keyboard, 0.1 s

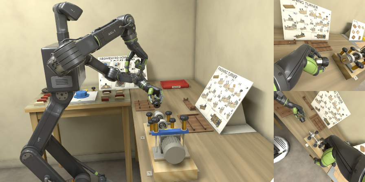R -27 239 1070, -32 94 -12, 88 34 33, 26, tips 15 18 124, 15 75 126, 7 44 74, -10 40 66, -22 39 60. L 95 484 1327, 0 61 -79, -100 1 1, 21, tips 16 -21 124, 17 -69 126, 6 -45 63, -10 -43 56, -22 -42 51. Base. Camera 1407, -1 29 96, 100 5 0

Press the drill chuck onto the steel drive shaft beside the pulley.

L> a2 f2 s20 k3 q1 x15
